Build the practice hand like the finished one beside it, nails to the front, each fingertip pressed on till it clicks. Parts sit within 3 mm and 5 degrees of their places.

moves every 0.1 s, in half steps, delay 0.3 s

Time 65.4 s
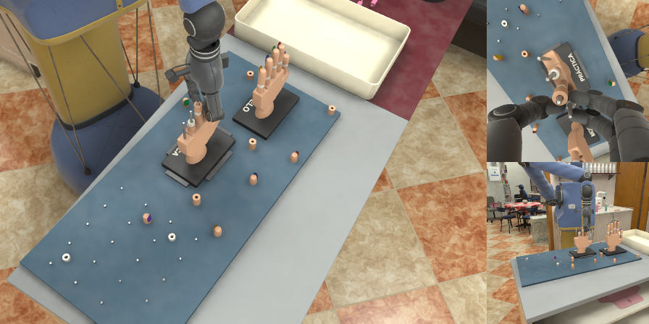C558 R493732425500600500460500592004t500485658i515511660m485512660e395608393

Ri500502500m500502500
R500494503t500499500i500501500m500501500
R500480503i500501500
R500464503500502500500
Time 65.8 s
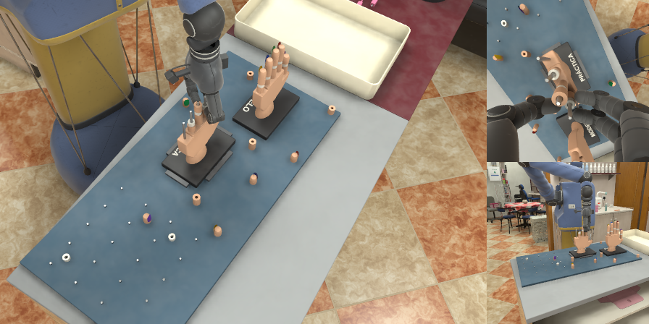C558 R493732425500600500460500592018t500479658i515520660m485520660e395609393

R501450504e487476513
R502444509e489472518
R509452526500496500500
R516470543500492500500
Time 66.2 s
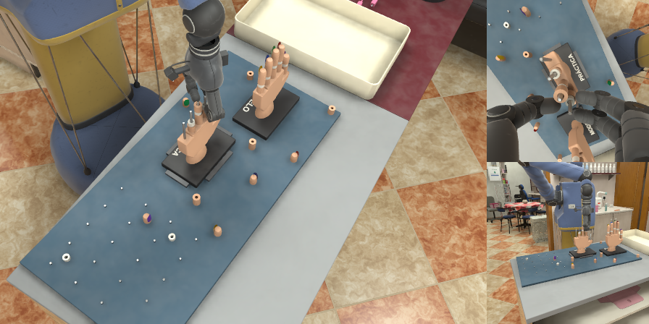C558 R492728425500600500461500592020t500478658i515521660m485521660e394607394

R518502567498492501500
R514530585500494500500
R511552590e552522503
R505560586e555526503
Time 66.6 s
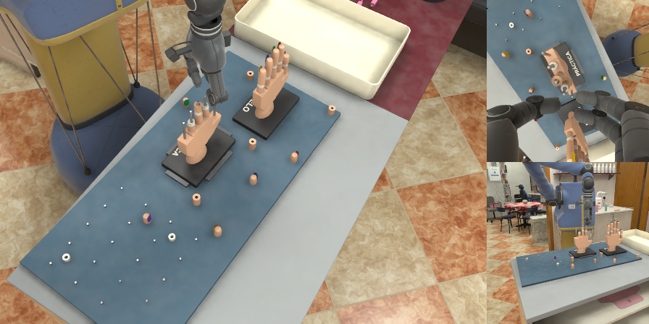C558 R494719430500600500459500591020t500478658i515521660m485521660e394601398

R501566584e558534501
R500568583e561540501
R502568582500502500500e565540503
R501568584e569542508
